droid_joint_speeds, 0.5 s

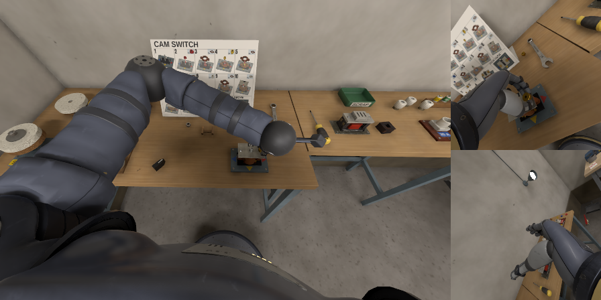R joints -33 57 93 141 70 -67 115, 358 -444 1327, 90 43 -4, 43 -90 0, 96, tips 15 -12 123, 21 106 124, 4 106 125, -13 107 122, -28 104 102. L joints 89 10 -100 114 51 -97 116, 449 -34 941, 0 0 -100, -98 -19 0, 15, tips 15 -33 123, 23 -63 125, 6 -64 124, -10 -40 64, -21 -40 58. Torso joints 697. Head 14 56. Camera 119 16 1397, 54 13 -83, 24 -97 0

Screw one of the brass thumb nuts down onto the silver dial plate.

[0.00, -0.02, -0.01, 0.00, 0.00, 0.01, -0.01, 0.00, 0.000, 0.000, 0.000, 0.000, 0.000, 0.000, 0.000, 0.000, 0.000, 0.000, 0.000, 0.000, 0.000, 0.000, 0.000, 0.14, 0.51, -0.17, 0.16, 0.00, 1.33, -1.64, 1.00, 0.004, -0.022, -0.009, -0.002, 0.013, -0.003, -0.002, 0.013, -0.005, 0.000, 0.000, -0.008, 0.000, -0.001, -0.005, 0.004, 0.00, 0.00]
